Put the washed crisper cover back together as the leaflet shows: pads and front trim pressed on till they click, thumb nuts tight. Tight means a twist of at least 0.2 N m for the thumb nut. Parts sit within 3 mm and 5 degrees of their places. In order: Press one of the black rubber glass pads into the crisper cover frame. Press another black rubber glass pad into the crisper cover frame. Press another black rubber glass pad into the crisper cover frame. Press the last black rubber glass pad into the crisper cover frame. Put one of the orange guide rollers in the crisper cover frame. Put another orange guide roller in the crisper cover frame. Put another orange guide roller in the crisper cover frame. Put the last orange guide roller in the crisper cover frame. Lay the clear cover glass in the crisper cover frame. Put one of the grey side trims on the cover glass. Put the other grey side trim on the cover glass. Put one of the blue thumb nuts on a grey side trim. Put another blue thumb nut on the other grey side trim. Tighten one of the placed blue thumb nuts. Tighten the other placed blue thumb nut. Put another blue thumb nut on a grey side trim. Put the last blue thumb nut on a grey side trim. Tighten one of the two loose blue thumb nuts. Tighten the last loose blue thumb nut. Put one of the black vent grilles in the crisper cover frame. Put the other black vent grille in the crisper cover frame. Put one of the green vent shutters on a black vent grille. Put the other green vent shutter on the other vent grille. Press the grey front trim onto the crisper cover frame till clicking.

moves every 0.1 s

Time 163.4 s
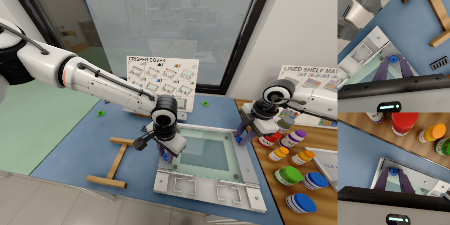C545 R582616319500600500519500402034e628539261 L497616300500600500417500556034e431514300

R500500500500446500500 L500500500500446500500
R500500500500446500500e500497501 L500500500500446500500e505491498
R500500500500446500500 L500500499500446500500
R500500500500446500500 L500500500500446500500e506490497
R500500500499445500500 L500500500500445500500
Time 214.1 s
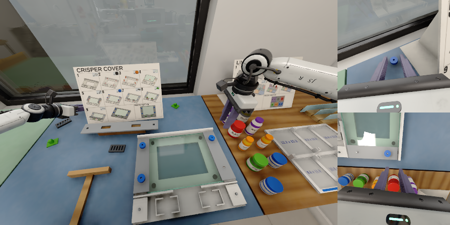C545 R563599331501600500498500600034e615534278 L373621384517559579598500479042e373552263

L500500500500500500460
L500500500
L500500500500500500468
hold
hold
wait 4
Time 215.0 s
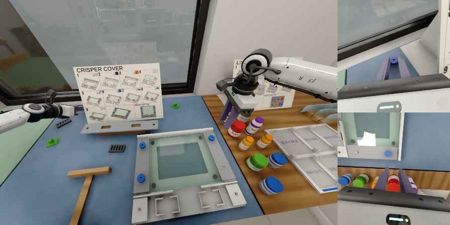C545 R563599331501600500498500600034e615534278 L373621384517559579598500479025e373552263

L500488501
L500475501
L500461499
L502455496500503500500
L506467481499512500500
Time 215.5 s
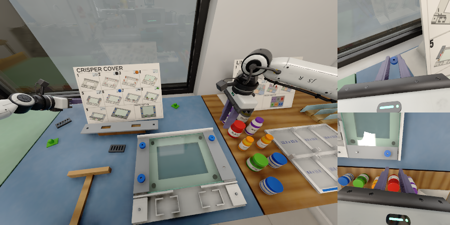C545 R563599331501600500498500600034e615534278 L373606384518559579598500478025e370543259

L512484464499522500500e490496477
L515493454500529499500
L518497451500531499500
L524499453501531499500
L530499456501529499500
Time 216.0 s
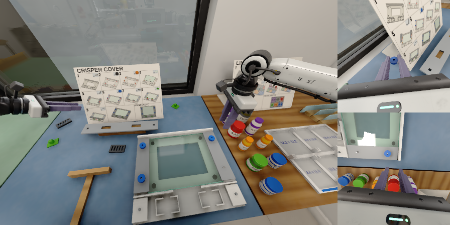C545 R563600331501600500498500600034e615534278 L380602363549559564579500439025e366544249

L537499462500524500500
L544499469499521500500
L547500472499519500500
L546500473500518499500
L546499473500518499500
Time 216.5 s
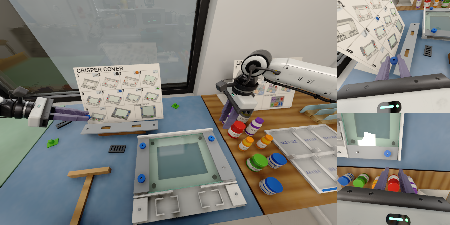C545 R563600331501600500498500600034e615534278 L404601343572559536544500410025e365543246

L547498474500518499500
L547498474500518500500e501498505
L546499474500518500500e502498508
L546498474500518500500e503500510
L546499474499517499500
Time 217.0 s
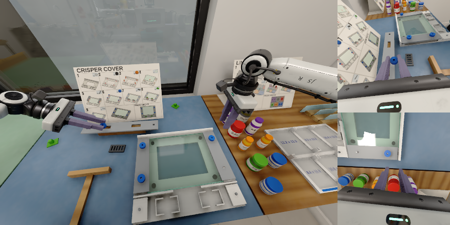C545 R563599331501600500498500600034e615534278 L430600328580559510512501401025e366542249

L546499474499517499500
L545499474500517500500
L545498474500517500500
L546498474500517500500
L547499476500515500500e511502523
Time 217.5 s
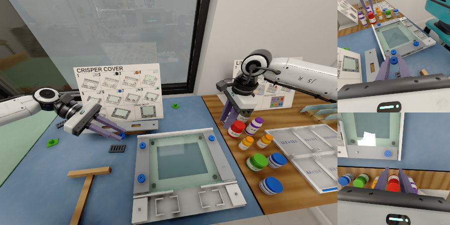C545 R563599331501600500498500600034e615534278 L456600314579559483479500402025e370545259

L548499479500512499500e514501526
L549500483500508499500
L550501486500504500500
L551501488
L552501490
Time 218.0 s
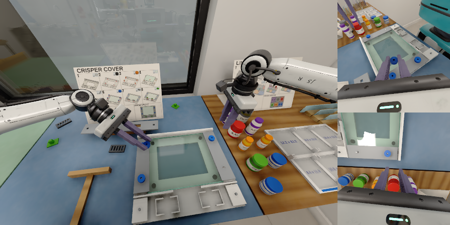C545 R563600331501600500498500600034e615534278 L483600304576559472466500406025e378547272

L552501490
L551501490e524500526
L551501490
L552501491
L552501491
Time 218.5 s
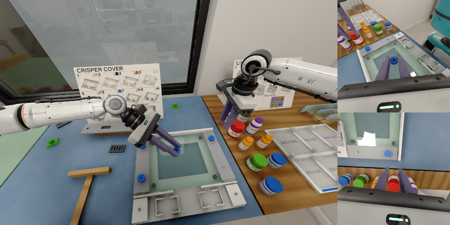C545 R563600331501600500498500600034e615534278 L509601299576559472466500406025e393548287

L551501491
L551501491e540496523
L551501491e545493522
L552502491e547493519
L551503491
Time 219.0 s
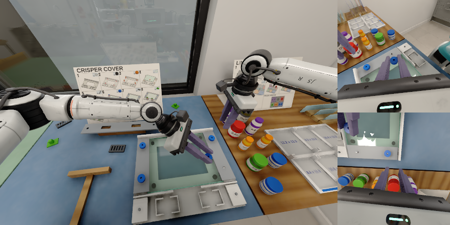C545 R563599331501600500498500600034e615534278 L541601293576559472466500406025e417546300

L545509493
L537517495
L521520498
L506520500
L499513501
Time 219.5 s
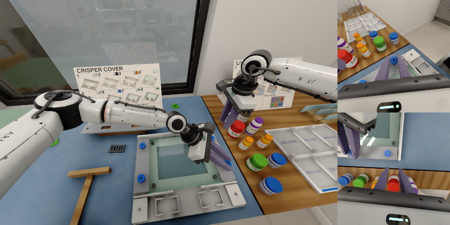C545 R563600331501600500498500600034e615534278 L557610290576559473466500406025e433551302

hold
L500501502
hold
hold
L499502500
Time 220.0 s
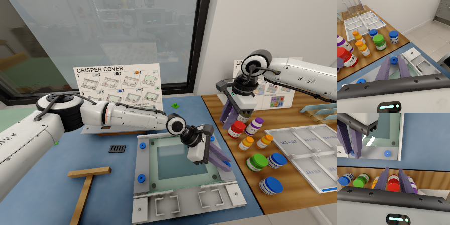C545 R563600331501600500498500600034e615534278 L557611290576559473466500406025e433552302

L498505500
L498507500
L499507500
hold
hold
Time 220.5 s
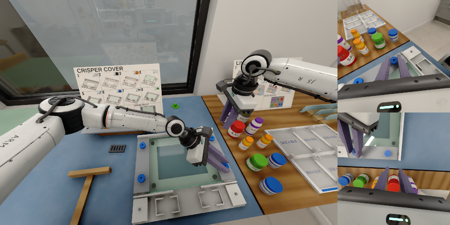C545 R563600331501600500498500600034e615534278 L556614290576559473467500406025e433554302

hold
L500501502500500500514
L500501502500500500509
hold
hold
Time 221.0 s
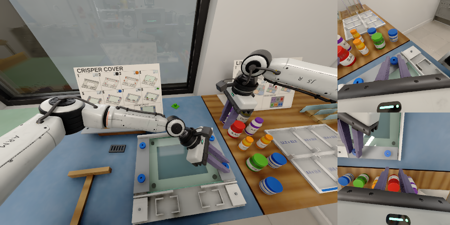C545 R563600331501600500498500600034e615534278 L556614290576559473466500406029e433554302

hold
hold
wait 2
L500500499
R500500500500499500506 L499498499
R499500498500492500500 L496489501500500501500
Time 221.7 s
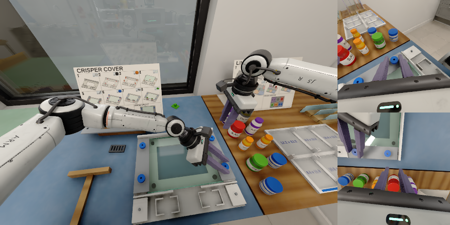C545 R563600331501600500497500600034e615534278 L556614290576559473466500406034e432554302

R499501495500483500500 L491480503501500503500
R499502493500474500500 L476479507503499508500e488459504
R499502492500467500500 L460485510504498513506e480450502
R498501491500464500500 L451492513505497515500e478456497
R498501491499464500500 L448498514505497516500e476461493
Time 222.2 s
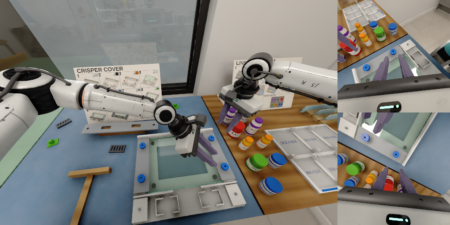C545 R562601327501600500448500586040e617535276 L540605294566572479470500405038e424534302

R498502491499464500500 L447501514504497516500e479464491
R498502490500464500500 L447501514504498517500
R498501491500464501500 L447500514504498517500
R498502491499464500500 L446501514504497517500
R498502491499464500500 L447501514504497517500
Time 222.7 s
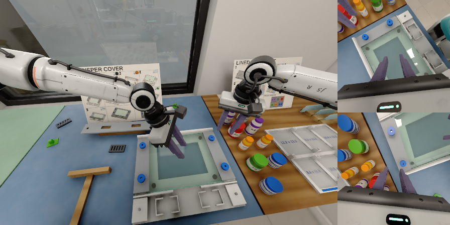C545 R561601322501600500405501533040e618536275 L511605302542590489475500403040e413517296

R498502491500464500500 L447501514504497518500e491476489
R499502491500464500500 L446501514503497518500e493479490
R499502491500464500500 L447501514503498517500e493483490
R498502491499464500500 L448502514503498517500
R498501491499464500500 L452502513503497516500
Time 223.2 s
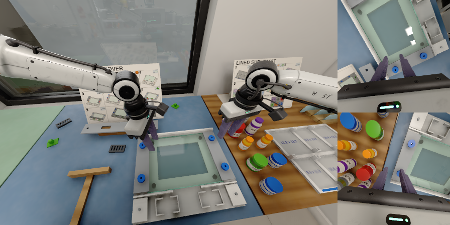C545 R560602317501600500407501464040e620536273 L482605310513599497480500402040e408508291

R498501491499463501500e502498497 L464505510502498512500
R498502491500463501500e503497496 L477508506501499508500
R498502491500464500500 L489506503501500505500
R498502491500464500500
R498501491499464500500
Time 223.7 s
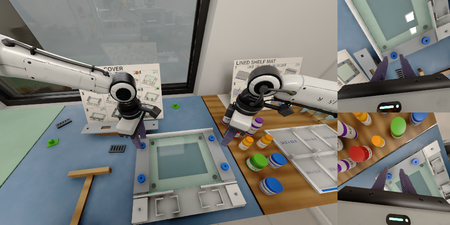C545 R559603312501600500452501412040e622537271 L471608313500600500482500402040e408506290

R498501491499464500500
R498502490499464500500
R499502490500464500500
R499502491500464500500
R498502491499464500500e503498498
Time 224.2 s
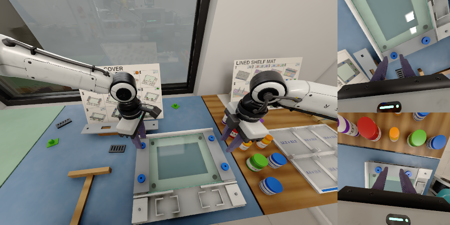C545 R558604307501600500512500401040e623538270 L471607313500600500482500402040e408506290

R498502491499464500500
R498501491499464501500
R498502491499464501500
R498502491500464500500
R498501491500464500500
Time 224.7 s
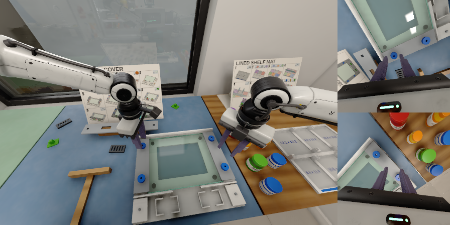C545 R557606302500600500577500437040e624538268 L471608313500600500482500402040e408506290

R498501491500464500500
R498502491500464500500e501498499
R498502491499464500500
R498501491499464500500
R499502491500464500500
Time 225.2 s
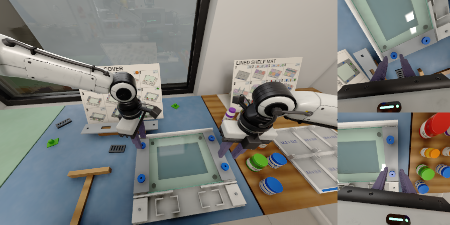C545 R556606297500600500600500501040e624538267 L471607313500600500482500402040e408506290

R499502490500463500500
R498502491500464500500
R498502491499465500500
R498502491499466500500e500498500
R499501493500473500500
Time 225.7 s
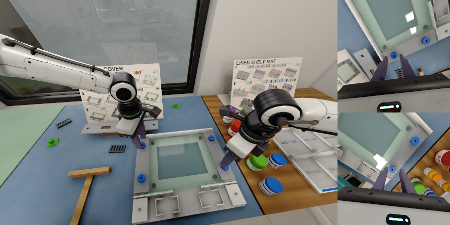C545 R555607291500600500577500564040e625538266 L471607313500600500482500402040e408506290

R499500495500482500500
R499500498500491500500
R500500500500497500500
R500500500
hold
R500501500 L500501500
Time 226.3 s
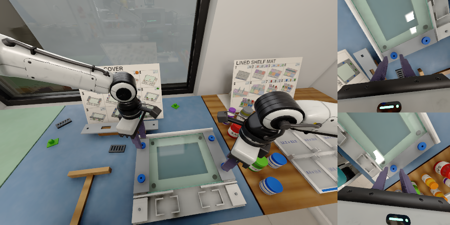C545 R554607290501600500565500576040e625538266 L471607313500600500482500402040e408506290

R500507499 L500506499
R501512499 L500511499500499499500
R501515499 L500514499
R500515499 L500515500
R500514500 L500514500
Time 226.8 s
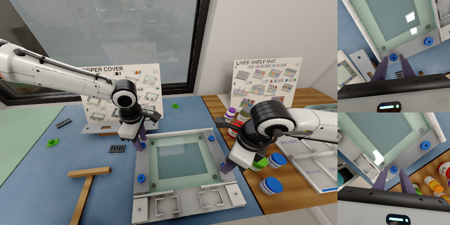C545 R555613290501600500565500576040e625541266 L471613312500600500483500401040e409509291

R500512501 L500511500
R500507500 L500506500
R500502500500499500500 L500502500
hold
hold
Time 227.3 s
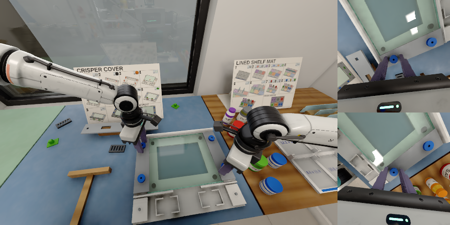C545 R554617290500600500564500577040e625542266 L471616312500600500483500401040e409511292

R500500500500500500460 L500500500500500500460
hold
hold
hold
R500500500500504500500 L500500500500504500500
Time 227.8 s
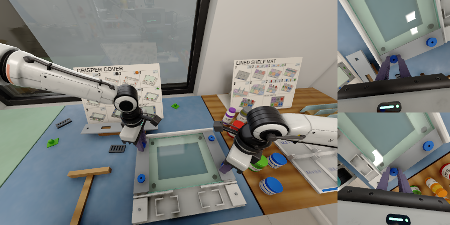C545 R554617290501600500565500576026e625542266 L471616312500600500482500402025e409511292

R500500500500523500500 L500500500500523500500e500500500
R500500500500543500500 L500500500500542500500
R500500500500552500500e501501499 L500500500500551500500
R500500500500553500500 L500500500500553500500
R500500500500553500500 L500500500500553500500e496504500
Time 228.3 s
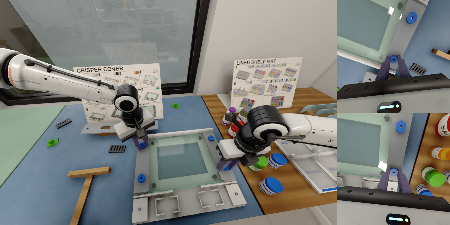C545 R555616290500600499600500503026e625543266 L471616312500600500415500447025e408513293

R500500500501553500500 L500500500500553500500
R500500500501553500500 L500499500501553500500
R500500500500553500500e500500501 L500499500501553500500e497504500
R500500500500553500500 L500499500500553500500
R500499500500553499500 L500499500500553500500e498503500
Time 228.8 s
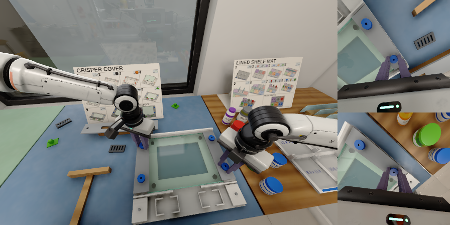C545 R555616290500600500555500417026e625544265 L471616312500600500410500544025e406516293

R500499500500553499500 L500499500500553500500
R499499500500553500500 L500499500500553500500
R499499500500553500500 L500499500500553500500e498503500
R499499500500553500500 L500499500500553500500
R499499500500553500500e500500500 L500499500500554500500e498502500
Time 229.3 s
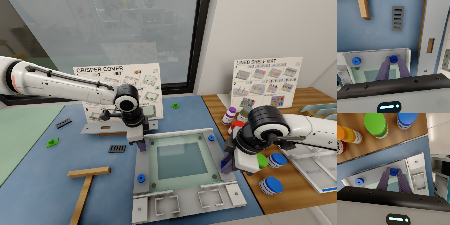C545 R555616290500600500458500409026e625546265 L471616312500600500490500599025e405519293

R500499500500553499500 L500499500500554499500
R500499500500553500500 L500499500500553500500e498502500
R500499500500553500500 L499499500500553500500
R500499500500553499500 L499499500500553500500e497502499
R500499500500554499500 L499499500500553500500
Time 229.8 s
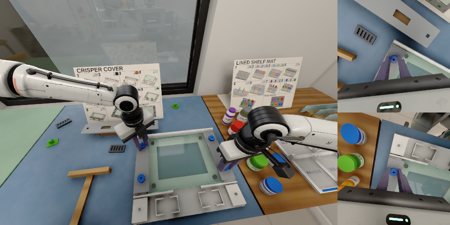C545 R555617290500600499403500477026e625547265 L471616312500600500573500569025e404521293

R500499500500554499500e500500501 L500499500500553500500e498502500
R500499500500553499500 L500499500501553499500
R500499500500553499500 L500499500500553499500e498501499
R500499500500553499500 L500499500500553500500
R500499500500553499500 L500499500500553500500
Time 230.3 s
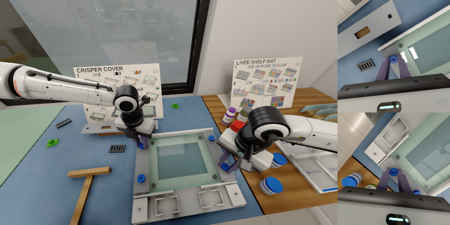C545 R554616290499600500437500578026e625548264 L471616312500600500594500465025e404522293

R500499500500549499500 L500499500500550499500e498501499
R500499500500531499500 L500499500500531499500
hold
L500499500500501500500
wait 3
L500498500
R500498500
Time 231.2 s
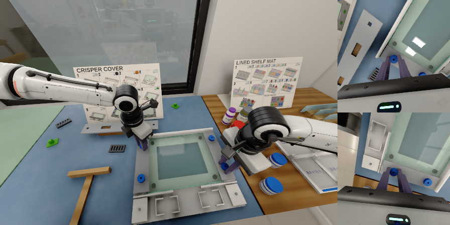C545 R554616290500600500470500595026e625549264 L471616312500600500574500433025e403522293

hold
hold
R500498500500500500514 L500498500500500500515
R500498500500500500508 L500498500500500500509
hold
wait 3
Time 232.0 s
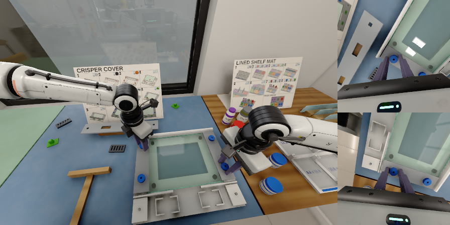C545 R554616290500600500470500595034e625549264 L471616313500600500574500433034e404522293

R500500499499489500500 L500501500500489500500
R500500499499468500500e500497501 L500500500500468500500
R500500500500454500500 L500500499500454500500
R500501500500451500500 L500500500500450500500
R500501500500450500500e500496501 L500500500500450500500e501497500
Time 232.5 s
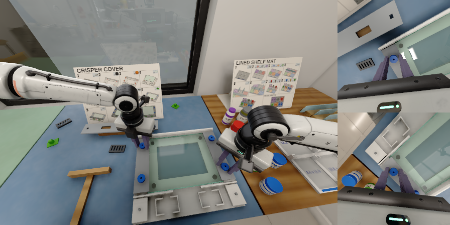C545 R554616290500600500421500561034e625549265 L471616312500600500599500487034e404522293

R501500500500450500500 L500500500500450500500
R501499500500450500500 L500500499500450500500e502496500
R500500500500450500500 L500500500500450500500
R500500500500450501500 L500500500500450500500e502496500
R500500500500449501500 L500500500500449500500
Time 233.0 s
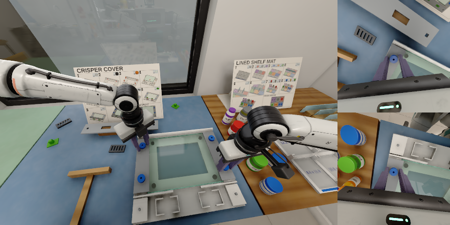C545 R555616290500600500404500470034e625547265 L471616312500600500567500574034e404520293

R500500500500449500500 L500499500500449500500e502496500
R500500500500450500500 L500500500500450499500
R500500500500450500500e500495501 L500500500500450499500e501496499
R500500500500450500500 L500500500499450500500
R500499500499450500500 L500500500499450500500
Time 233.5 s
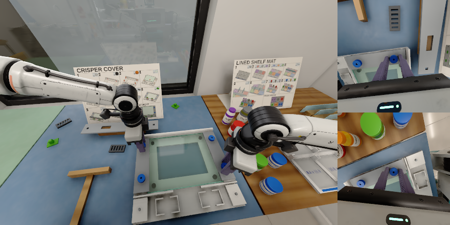C545 R555616290500600500470500405034e625545265 L471616312500600500478500597034e405518293

R500500500499450500500 L500500500500450500500e503495500
R500500500500450501500 L500500500500450500500
R500500500500450501500 L500500500500450500500e503494500
R500500500500450500500 L500500500499449500500
R500500500500449500500 L500499500499449500500
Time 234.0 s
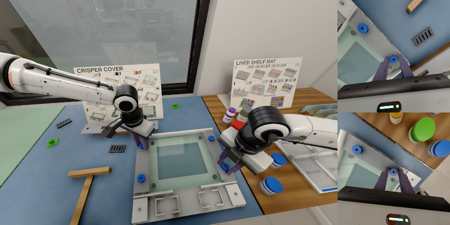C545 R555616290500600500561500420034e625545265 L471616312500600500407500537034e406516293

R500500500500449500500e499495502 L500500500500450500500e502493499
R500500500500450500500 L500500500500450500500
R500499500500450500500 L500500500500450500500
R500500500500450500500 L500500500500450500500e504495500
R500500500500450500500 L500500500500450500500
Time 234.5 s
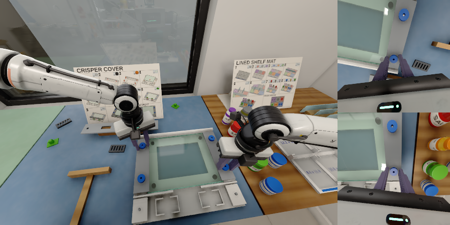C545 R555616290500600500600500505034e626543265 L471616312500600500416500445034e408513293

R500500500500450500500 L500500500500450500500e504493499
R500500500500461500466 L500500500500461500466
R500500500500482500500 L500500500500481500500
hold
R500500500500500500500
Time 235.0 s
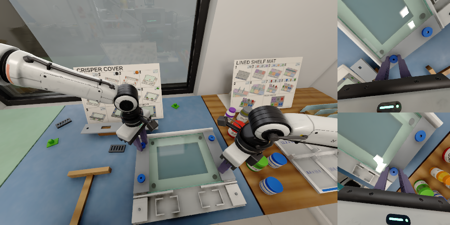C545 R555616290500600500583500556032e626543265 L471616312500600500458500409026e409511292

hold
hold
R500500500500512500500 L500500500500512500500
R500500500500534499500 L500500500500534500500e497503500
R500500500500548499500 L500500500500549500500
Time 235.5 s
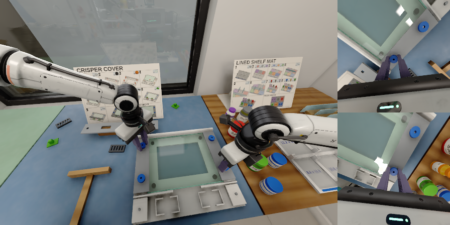C545 R555616290500600500594500534025e625543265 L471616312500600500437500422026e409512293

R500500500500552500500e500499500 L500500500500552500500
R500500500500553500500 L500500500500553500500
R500500500500553500500 L500500500500553500500e497505500
R500500500500553500500 L500500500500553500500
R500500500500553500500 L500499500500553500500e497504500
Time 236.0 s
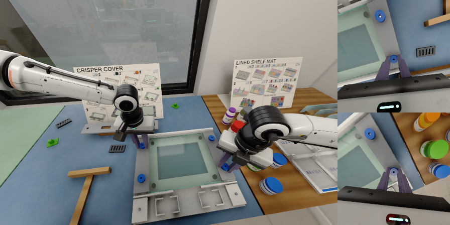C545 R555616290500600500579500439025e625544265 L471616312500600500401500512026e407515293

R500500500500553499500 L500499500500553500500
R500500500500554499500 L500499500500553500500e497504500
R500500500500554500500 L500499500500553500500
R500500500500553500500e500499500 L500499500500553500500e498503500
R500500500500553500500 L500499500500553500500
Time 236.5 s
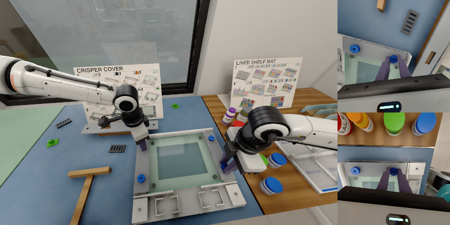C545 R555616290500600500490500401025e625545265 L471616312500600500457500591026e405518293

R500500500500553500500 L500499500500553500500e498503500
R500499500500553499500 L500499500500553500500
R500499500500553499500 L500499500500554500500e497501499
R500499500500553500500 L500499500500554500500
R500499500500553500500 L500499500500553500500
